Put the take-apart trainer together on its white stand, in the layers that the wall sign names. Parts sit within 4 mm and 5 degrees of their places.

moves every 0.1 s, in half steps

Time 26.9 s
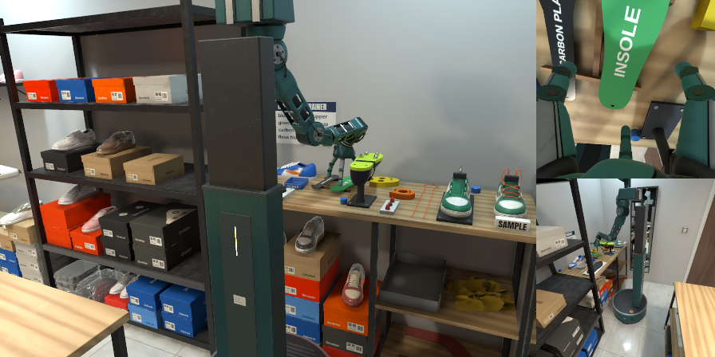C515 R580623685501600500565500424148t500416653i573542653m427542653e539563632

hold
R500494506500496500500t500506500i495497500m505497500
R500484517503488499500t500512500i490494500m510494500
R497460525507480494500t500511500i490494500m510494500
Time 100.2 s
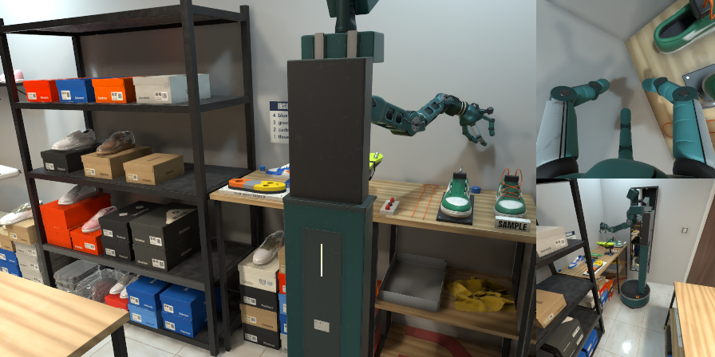C515 R719580665557582502418557496056t500464652i532518652m469518652e623555620

R499518502e500516500
R499530502e500530500
R500540500e500540500
R500548500e500544500
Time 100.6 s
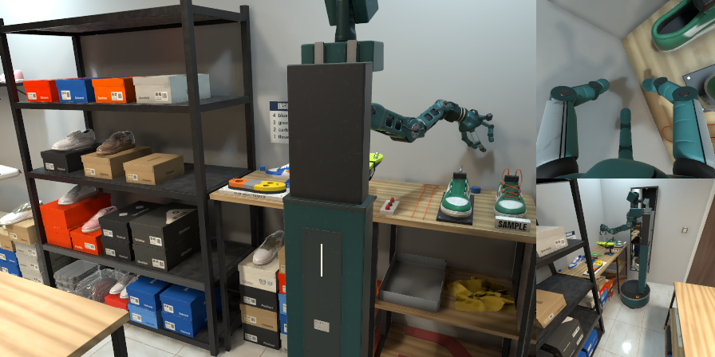C515 R719588665557582502418557496056t500464652i532518652m469518652e623560620

R500550500e500544500
R500548500e500542500
R500540500e500540500
R500538500e500540500
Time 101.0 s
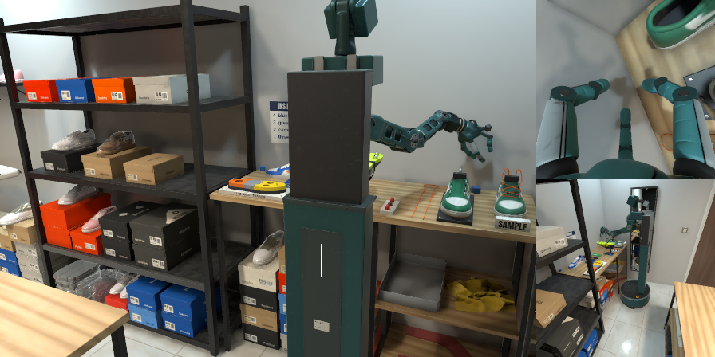C515 R719598665557582502418557496056t500464652i532518652m469518652e622570620

R500538500e500540500
R500540500e500542500
R500542500e500542500
R500540500e500542500
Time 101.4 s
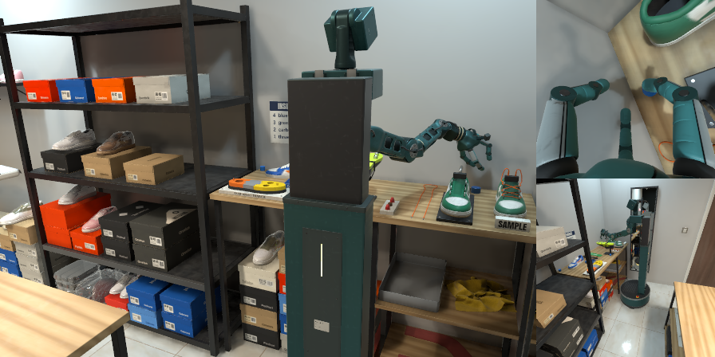C515 R719607665557582502418557496056t500464652i532518652m469518652e622579620

R498542499e500542500
R498538499e500538500
R500534500e500534500
R500534500e502536501
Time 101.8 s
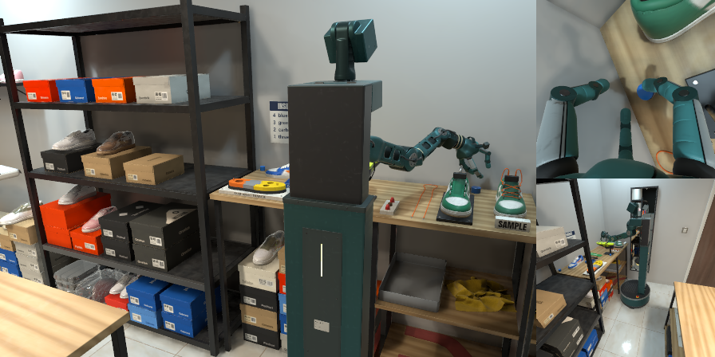C515 R719615665557582502418557496056t500464652i532518652m469518652e622587620

R500538500e500538500
R500536500e500538500
R500530500e502536501
R500518500e501526503
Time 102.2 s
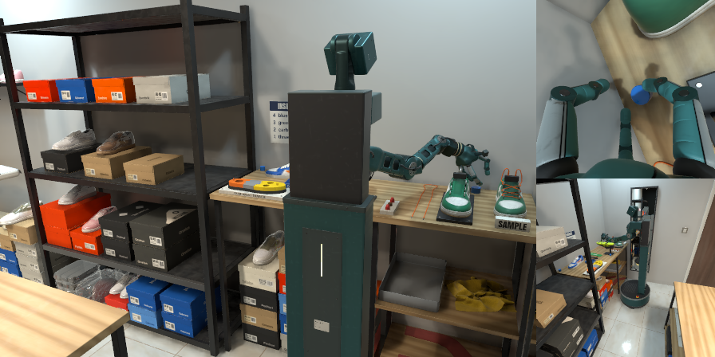C515 R719623665557582502418557496056t500464652i532518652m469518652e622596620

hold
hold
hold
hold
hold
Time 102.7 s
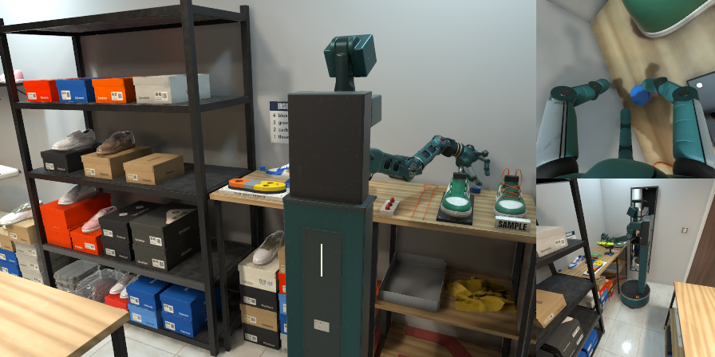C515 R719623665557582502418557496056t500464652i532518652m469518652e623597620

R500510500
R500520500
R500530500
R500536500
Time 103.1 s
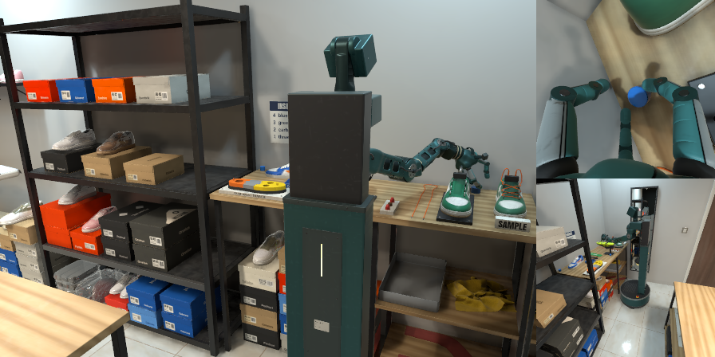C515 R719626665557582502418557496056t500464652i532518652m469518652e622598620

R500530500
R500518500
hold
hold
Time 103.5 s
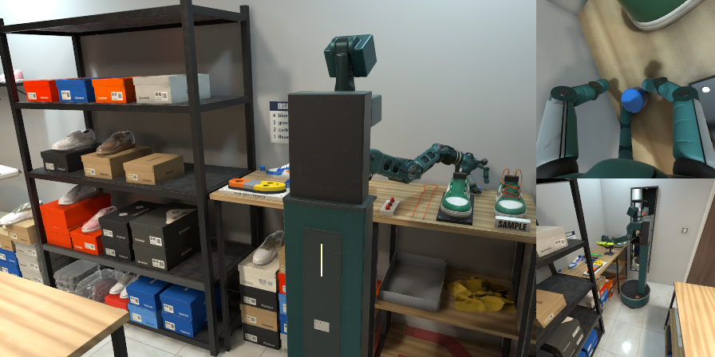C515 R719631665557582502418557496056t500464652i532518652m469518652e622599620

hold
Ri498499501m502499501
hold
Ri497498501m503498501
Ri496498500m504498500
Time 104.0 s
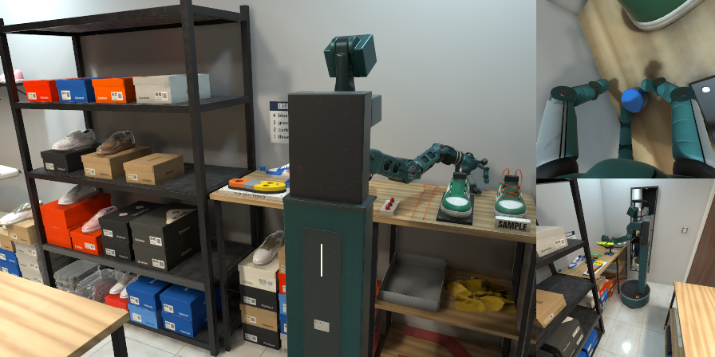C515 R719631665557582502418557496053t500464652i530517653m470517653e622599620

Ri496498500m504498500
R500500500500502500500i496498499m504497499
Ri496498499m504497499
Ri496498499m505497499
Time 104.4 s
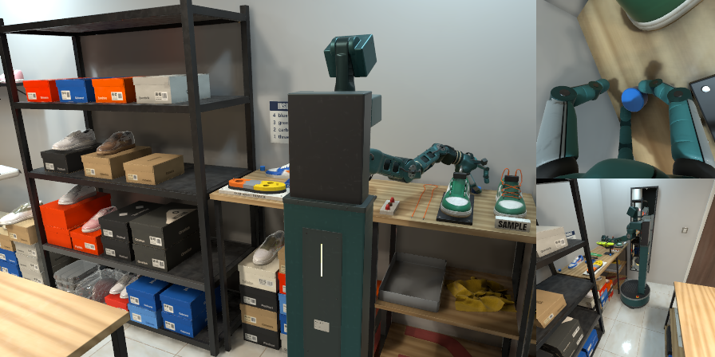C515 R719631665557582502418557497048t500464652i526515653m474515653e622598620

hold
Ri496498500m505497499
hold
Rm506497498
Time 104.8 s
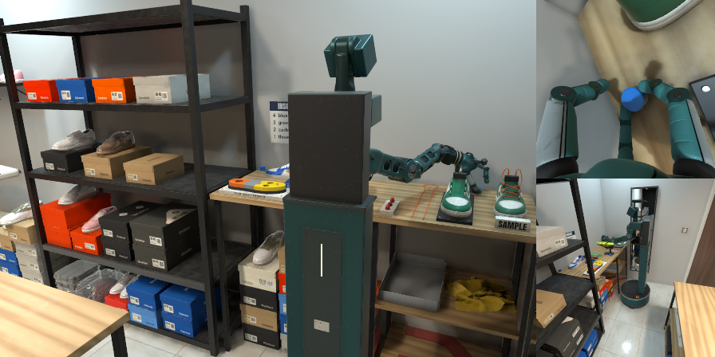C515 R719631665557582502418557497047t500464652i526515654m475514653e622598620

Ri494497498
R500496500
R500488500
R497464501
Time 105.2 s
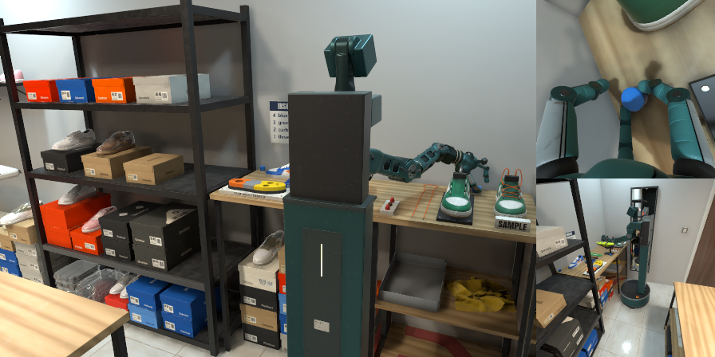C515 R719630665557582502418557497046t500464652i526515654m476514653e622598620

R494442504
R482418513501498503500
R466406521500496506500
R452406531501492509500
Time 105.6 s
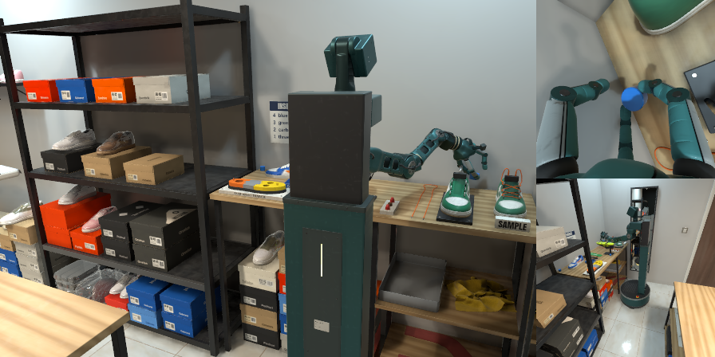C515 R715613668555583503417556496046t500464652i526515654m476514653e622594622

R441414537500492511500
R433422541499492513500
R426428542501490513500
R422434541501488513500
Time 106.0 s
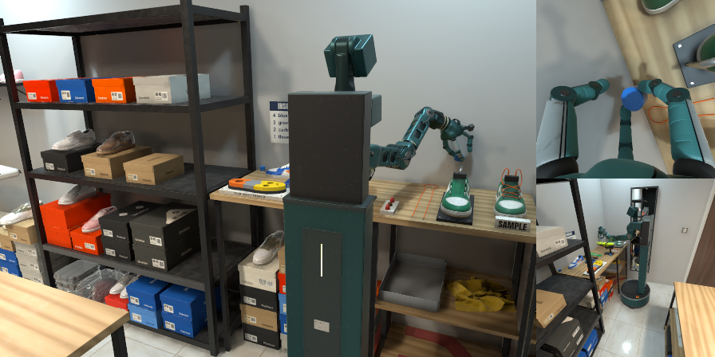C515 R701596677548588507413548491046t500464652i526515654m476514653e619587629

R419440540501488513500
R413444537501490513500
R409448536501492513500
R407452535503492514500
